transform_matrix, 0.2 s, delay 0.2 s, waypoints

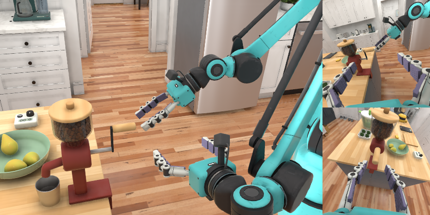R 539 270 1170, 56 59 -58, 72 -69 0, 56. L 357 414 1231, 78 -59 -20, -60 -80 1, 116. Camera 136 964 1696, 38 -76 -52, -88 -47 4
right matrix: 0.400 0.722 0.565 0.539 0.420 -0.692 0.587 0.270 0.814 0.003 -0.580 1.170; gripper: 0.056
left matrix: 0.171 -0.604 0.778 0.357 -0.112 -0.797 -0.594 0.414 0.979 0.014 -0.204 1.231; gripper: 0.116

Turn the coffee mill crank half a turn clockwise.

right matrix: 0.397 0.730 0.557 0.517 0.425 -0.684 0.593 0.248 0.813 0.001 -0.582 1.190; gripper: 0.055
left matrix: 0.171 -0.603 0.779 0.357 -0.113 -0.798 -0.593 0.415 0.979 0.013 -0.205 1.230
